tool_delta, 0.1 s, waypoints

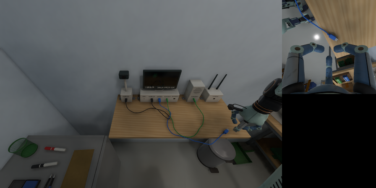R 502 499 270, -1 100 -1, 82 1 57, 28, tips 0 -22 133, 19 11 133, -19 11 132. Base. Head 0 44. Camera 591, 0 70 72, 100 0 0

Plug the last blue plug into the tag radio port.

R510496547500500499500t500500500i499500499m500500500 B500500500 E499500
